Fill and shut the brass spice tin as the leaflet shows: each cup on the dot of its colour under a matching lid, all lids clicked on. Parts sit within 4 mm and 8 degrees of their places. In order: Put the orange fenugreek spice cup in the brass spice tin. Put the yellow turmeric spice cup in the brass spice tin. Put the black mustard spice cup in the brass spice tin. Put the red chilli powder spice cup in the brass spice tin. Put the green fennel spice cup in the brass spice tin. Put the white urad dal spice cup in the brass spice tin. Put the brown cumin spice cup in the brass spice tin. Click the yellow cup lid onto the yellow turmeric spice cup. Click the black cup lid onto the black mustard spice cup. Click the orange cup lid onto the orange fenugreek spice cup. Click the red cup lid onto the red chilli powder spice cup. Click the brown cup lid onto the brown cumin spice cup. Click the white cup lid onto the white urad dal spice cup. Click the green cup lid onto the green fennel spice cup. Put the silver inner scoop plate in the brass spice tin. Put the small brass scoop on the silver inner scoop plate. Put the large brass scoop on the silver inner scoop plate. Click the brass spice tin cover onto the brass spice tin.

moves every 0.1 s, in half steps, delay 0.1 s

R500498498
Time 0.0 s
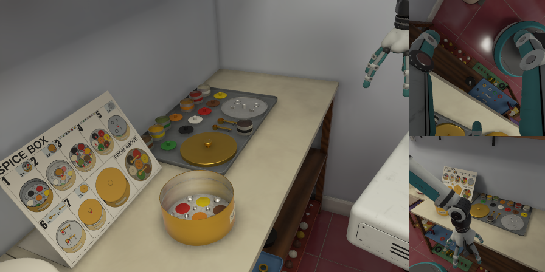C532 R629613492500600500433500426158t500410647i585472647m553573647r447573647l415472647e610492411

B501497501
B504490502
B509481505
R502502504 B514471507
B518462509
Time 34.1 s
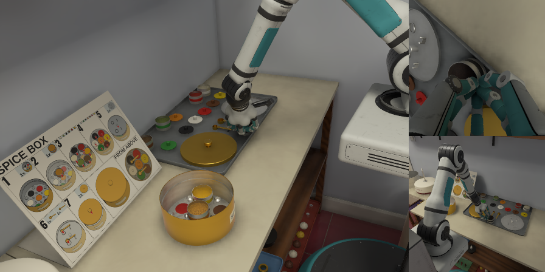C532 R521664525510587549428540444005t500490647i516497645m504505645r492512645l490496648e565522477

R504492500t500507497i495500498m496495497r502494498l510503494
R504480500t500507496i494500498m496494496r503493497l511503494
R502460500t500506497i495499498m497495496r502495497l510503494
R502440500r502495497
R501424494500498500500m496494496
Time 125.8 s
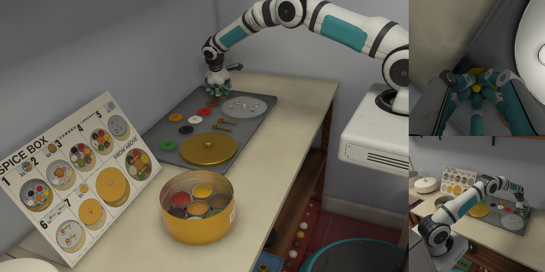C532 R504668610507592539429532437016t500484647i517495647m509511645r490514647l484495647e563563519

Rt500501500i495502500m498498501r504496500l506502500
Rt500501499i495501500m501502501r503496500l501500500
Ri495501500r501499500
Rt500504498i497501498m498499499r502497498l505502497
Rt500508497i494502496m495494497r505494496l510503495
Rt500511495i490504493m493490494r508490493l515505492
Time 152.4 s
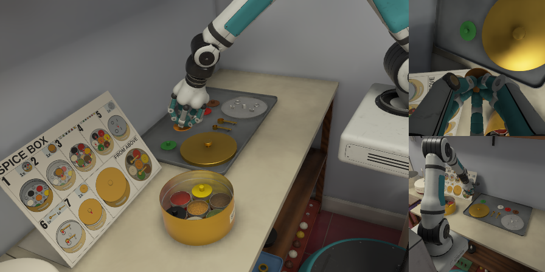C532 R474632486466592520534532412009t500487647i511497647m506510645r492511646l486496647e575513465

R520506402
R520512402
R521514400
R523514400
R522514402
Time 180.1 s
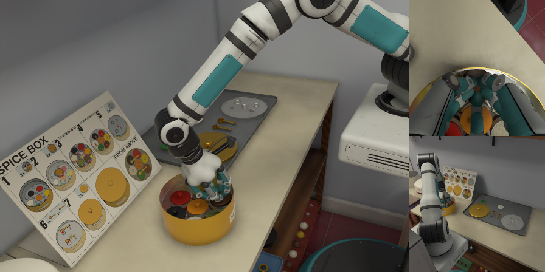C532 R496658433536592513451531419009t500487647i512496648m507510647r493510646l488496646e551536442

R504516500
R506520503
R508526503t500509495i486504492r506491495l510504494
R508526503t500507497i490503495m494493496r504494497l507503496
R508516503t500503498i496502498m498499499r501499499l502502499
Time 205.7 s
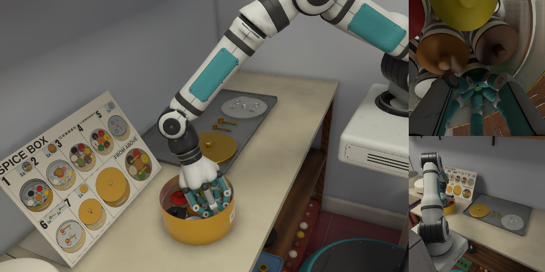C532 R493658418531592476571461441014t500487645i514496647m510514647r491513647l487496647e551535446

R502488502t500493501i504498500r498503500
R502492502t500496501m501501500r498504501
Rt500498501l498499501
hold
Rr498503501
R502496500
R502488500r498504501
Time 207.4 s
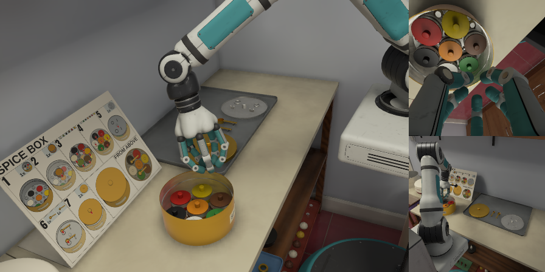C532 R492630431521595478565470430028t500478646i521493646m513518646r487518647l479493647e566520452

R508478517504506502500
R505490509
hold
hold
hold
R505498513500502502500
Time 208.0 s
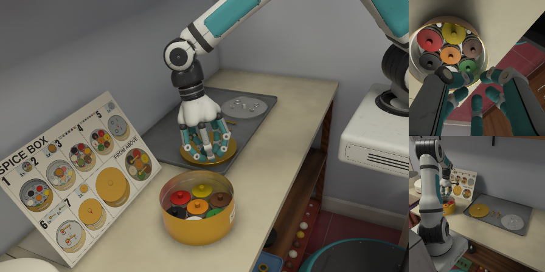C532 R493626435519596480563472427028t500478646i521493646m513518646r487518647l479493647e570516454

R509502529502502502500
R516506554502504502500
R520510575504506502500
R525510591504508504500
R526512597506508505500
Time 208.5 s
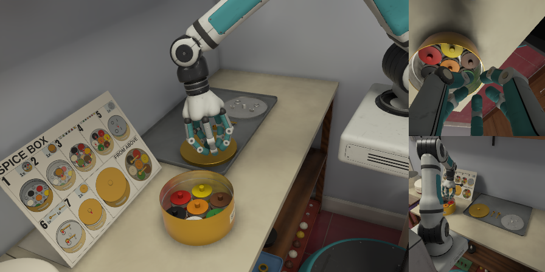C532 R496628446517597481561474425028t500478646i521493646m513518646r487518647l479493647e573514458

R527512601506508503500
R527512601506508503500
R527512601506508505500
R527514601506508505500
R527514601506508503500
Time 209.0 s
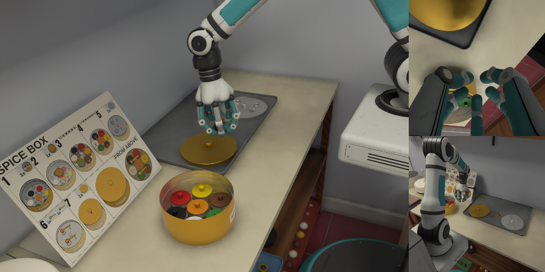C532 R502632473512598483555480419028t500478646i521493646m513518646r487518647l479493647e577512467

R527514601506508503500
R527514601508508503500
R527512601508508505500
R528512599506508505500
R527512601506508503500
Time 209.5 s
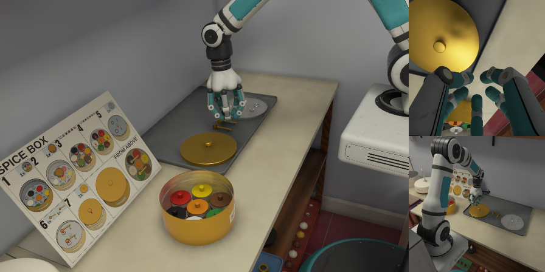C532 R509636502507599487549485414028t500478646i521493646m513518646r487518647l479493647e579513476

R527514601506508503500
R528514599508508503500
R525512601508508503500
R527512601506508503500
R527514601506508503500
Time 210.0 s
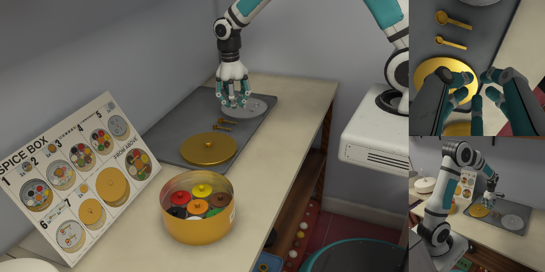C532 R516640530504600492543491410028t500478646i521493646m513518646r487518647l479493647e579516488

R528514599508508503500
R526512599508508503500
R526512599508508503500
R524514593506508503500
R522512581506506503500
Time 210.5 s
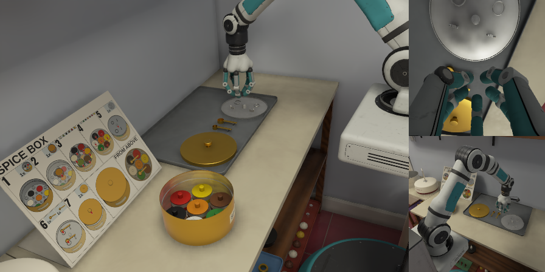C532 R522644558501600497536497407028t500478646i521493646m513518646r487518647l479493647e580523500

R516506558506504501500
R510502535504504500500
R506500515
hold
hold
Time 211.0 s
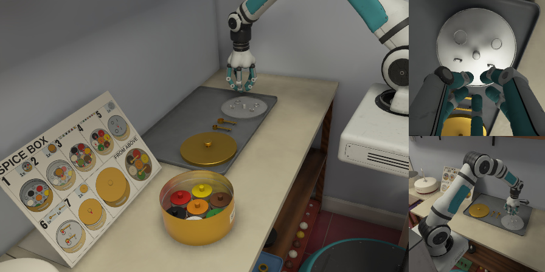C532 R526646573500600500532500405028t500478646i521493646m513518646r487518647l479493647e580527507

hold
hold
hold
R500498498
hold
hold
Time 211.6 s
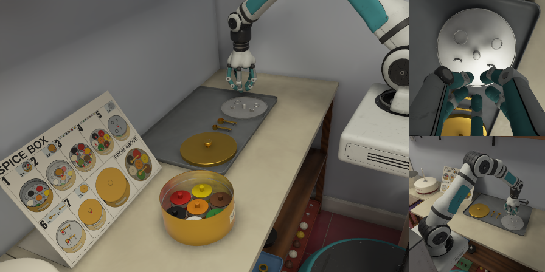C532 R526646572500600500532500405028t500478646i521493646m513518646r487518647l479493647e580527507

hold
R502510502
R503522508
R506542515
R508558519
R508564521
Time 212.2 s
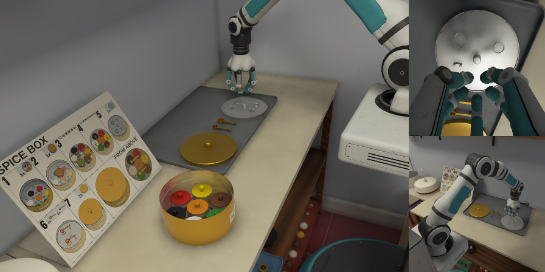C532 R526650574500600500532500405028t500478646i521493646m513518646r487518647l479493647e579530509

R508560519
R507548511
R504534504
R502524500
R502518498
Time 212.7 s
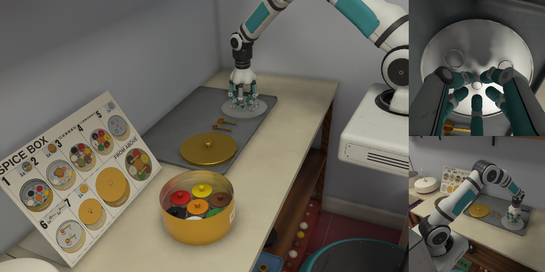C532 R527666578500600500532500405028t500478646i521493646m513518646r487518647l479493647e576539516

hold
hold
Rt500501500i499501500m499499500r501498500l502500500
Rt500505500i496502500m497496500r503495500l505501500
hold
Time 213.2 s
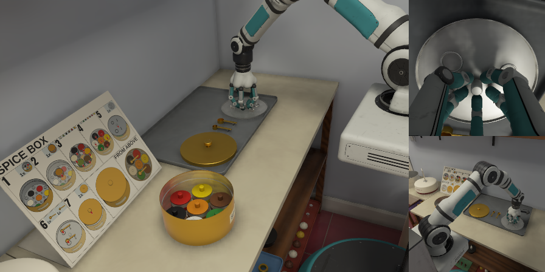C532 R527669578500600500532500405028t500478646i521493646m513518646r487518647l479493647e576540517

Rt500505500i495501500m497496500r504495500l505502500
Rt500505500i495501500m497496500r504495500l505502500
Rt500505500i495501500m497496500r504495500l505502500
Rt500499500i495502500m497496500r501499499l505502500
Rt500503498i495502497m497496497r504495496l505502497
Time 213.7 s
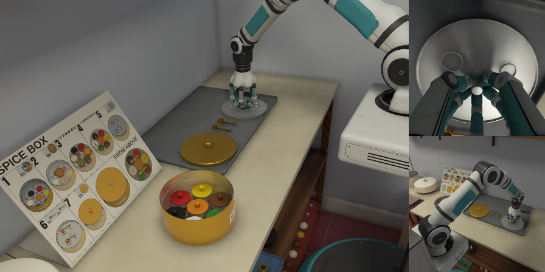C532 R527669578500600500532500405015t500484647i515495647m509513647r491512648l485495647e576540516

Rt500508495i489504493m493491493r508489492l511504493
Rt500514492i483506488m490486488r512484488l518506487
Rt500510495i488504492m492490492r508488492l513504492
Rm493490493
R500498500
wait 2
R502490498
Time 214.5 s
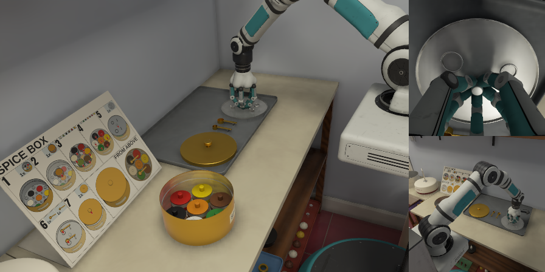C532 R527669578500600500532500405013t500485646i514495646m509512646r492511647l487496647e575541517

R502478498
R502456500
R500436498
R498426486500506500500t500510494i486504492m491489492r509487491l514504491
R493430471500514500500t500511494i484505491m490487491r510486490l516505490
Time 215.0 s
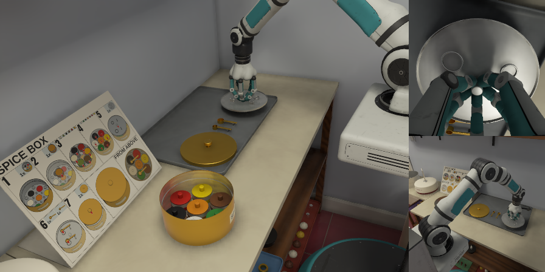C532 R527659578500600500531500405013t500485646i514495646m509512646r492511647l487496647e577536514

R487450454500524500500t500513493i483505490m489486490r511484489l517505489
R482474438498534500500t500512493
R481488432498536500500i483505489
R481490432500536500500r511485489
R481492432500536500500
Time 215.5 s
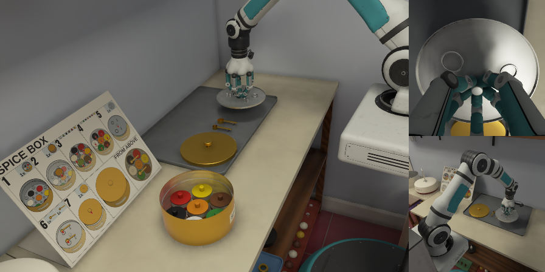C532 R523650563500600500504500400012t500485646i514495646m508511646r492511647l487496646e579526504

R481492430500536500500
R481492430498536500500
R481492432498538500500
R481494432500538500500
R481492432500536500500
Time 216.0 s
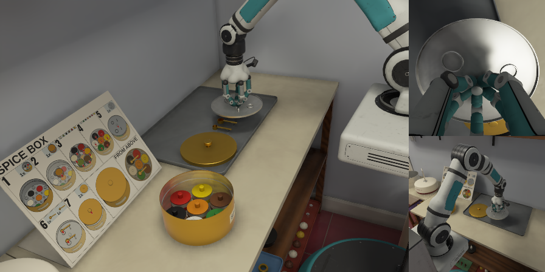C532 R517648544500600500469500405012t500486646i514495646m508511646r492511647l487496646e578521495

R481492432498536500500
R481492434498536502500
R481494432500536502500
R481492432500536500500
R481492432498536500500
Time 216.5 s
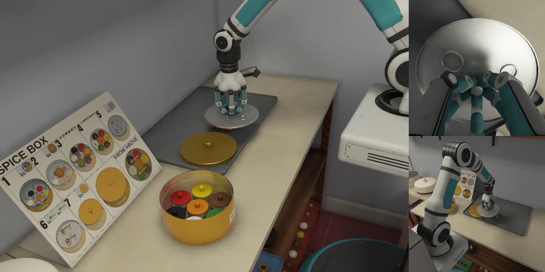C532 R511647525500600501438500421012t500486646i514495646m508511646r492511647l487496646e577517486

R481492432498536500500
R483492432500538500500
R483492432500538500500
R481492434498536502500
R481492434498536502500
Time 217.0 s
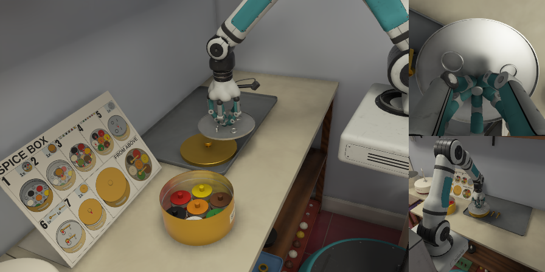C532 R505645506500600501415500448012t500486646i514495646m508511646r492511647l487496646e576515477

R483492432500536500500
R483492432500536500500
R481492432498536500500
R481492434498536500500
R481494434500536502500m490485490
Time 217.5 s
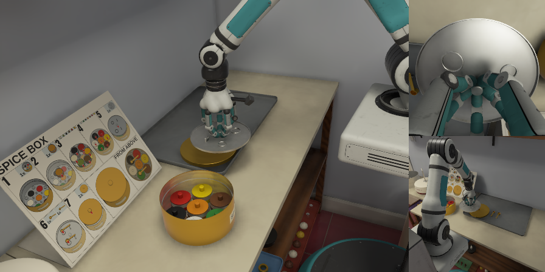C532 R499644487500600500402500480012t500486646i514495646m508511646r492511647l487496646e575514469

R481492432500536502500
R483492432498538500500
R483492434498538500500
R481492434498536502500
R481492432500536502500
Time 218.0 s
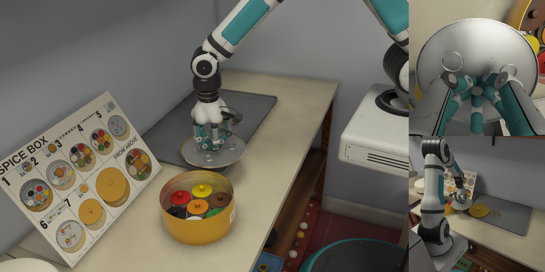C532 R494642468500600500401500516012t500485646i514495646m508511646r492511647l487496646e572515462

R481492432500536500500
R483492432498536500500
R483492434498536500500
R481492434500536500500
R481492432500536502500
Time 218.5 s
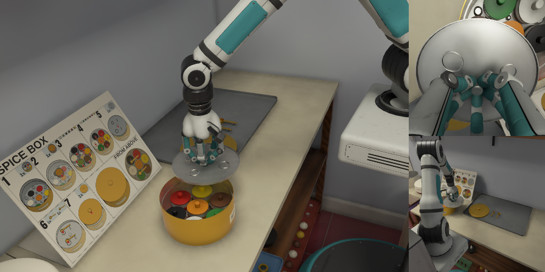C532 R488641449500600500413500548012t500485646i514495646m508511646r492511647l487496646e570516455

R483492432500536502500
R483492434498536500500
R482492438498536500500
R487494450500528502500
R493494467500516502500
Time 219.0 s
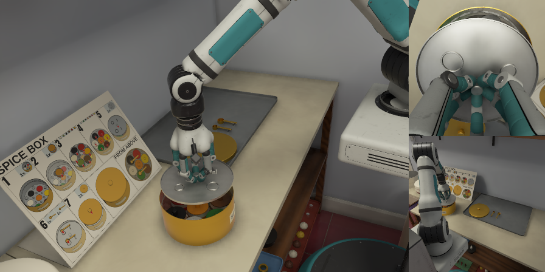C532 R482640431500600500434500575012t500485646i514495646m508511646r492511647l487495646e566520447

R498496486498508500500
hold
hold
hold
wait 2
R504496500
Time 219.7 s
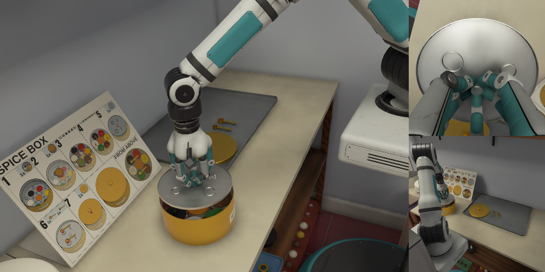C532 R482640428500600500438500578012t500485646i514495646m508511646r492511647l487496646e565521446

R504496502
R504496502
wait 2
R502500500508502499500
R502506500514502498500
R500516498510502497500
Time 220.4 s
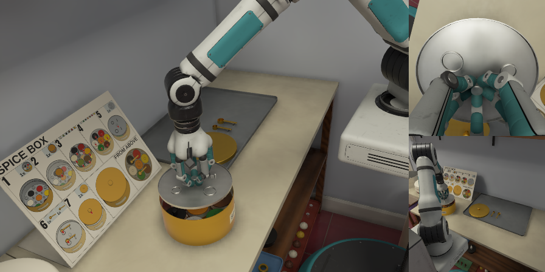C532 R482640428501600502438499579012t500485646i514495646m508511646r492511647l487496646e565521445

R502524500506502499500
R502524502
R502516500
R502512498
R502510496i483505490m490485488r510485489l518505488
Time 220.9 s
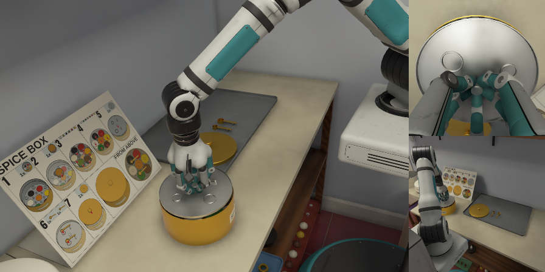C532 R481646428502600508439495579012t500485646i514495646m509511646r492511647l487496646e562524443

R502510498498500502500
R502512500496500502500
R502512502492500501500
R502508504488500503500m491486490
R502502502
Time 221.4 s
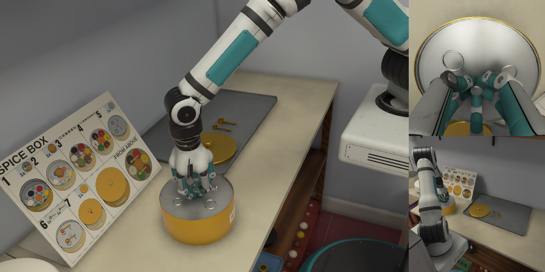C532 R482650428502600505439497579012t500485646i514495646m508511646r491510647l487495647e560526443

R502498500
hold
hold
R502504500500498498500
R502510500498496496500
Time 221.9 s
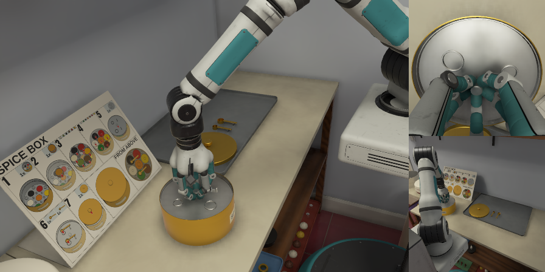C532 R482651428501600501439500579012t500485646i514495646m508511646r492510647l487495646e560525444

R502512500498496496500
R502512500t500510495i487503493m493489493r508489493l514505492
Rt500503499i496501498m498496498r503496498l505502498
Rt500499500i501500500m501500500r500501500l499500500
hold
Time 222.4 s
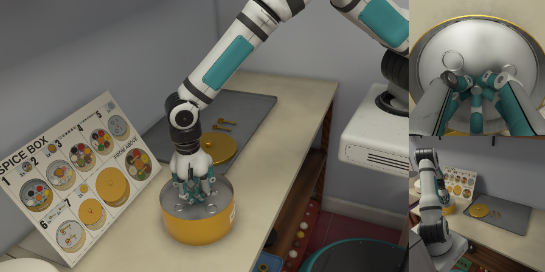C532 R482654428503600500437502578013t500485647i514495646m508511646r491511647l486495647e558528444

Rt500499499m500500499r500500499
Ri500500499m500501499r500500499l500500499
Rt500497499i503499499m501502499r498502499l498499499
Rt500493500i507498500m504506500r495507499l493498499
Rt500494500l492498499
Rt500497501i504499501r497505500l495499500
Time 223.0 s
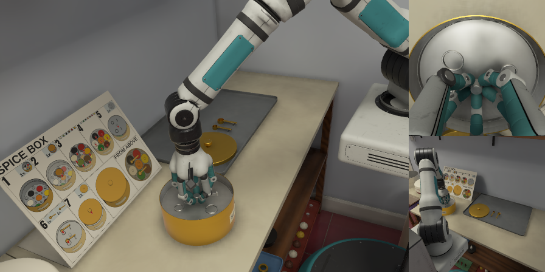C532 R482654428503600500437502578020t500480646i518494646m510514645r489514646l483494646e558527444

hold
Rm501501501l500500501
hold
hold
R504486500t500496500i503499500m502503500r498503501l497499500
R504470500t500498500i502500500m501501500r499501501l499500500
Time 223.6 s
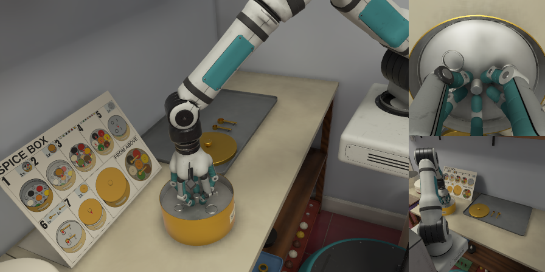C532 R482653428503600500437502578030t500477647i522493647m514519647r486519646l478493647e558527444

R502446500l499500500
R502430504
R504426517500496500500
R506436535500492500500
R508462561500484500500
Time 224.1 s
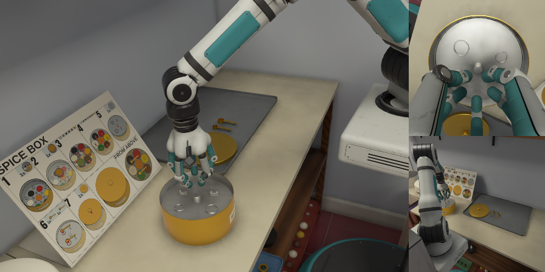C532 R482638430503600500436501577034t500475647i524493647m515520647r485520647l477493647e564521446

R507488583500478500500r500501500
R508504597500476500500
R509512602502474500500
R511514602502474502500
R511512602500474502500
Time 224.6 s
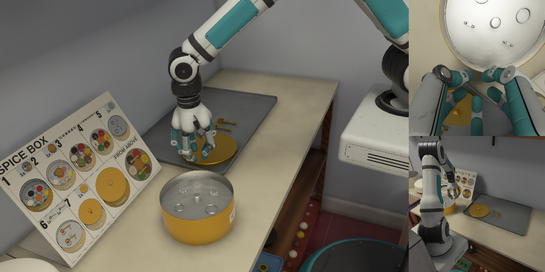C532 R483637455502600501421501561034t500475647i524493647m515520647r485520647l477493647e567518455

R511512604500474500500
R509514604500474500500
R509516602502474502500
R509514602502474502500
R511512602500474500500
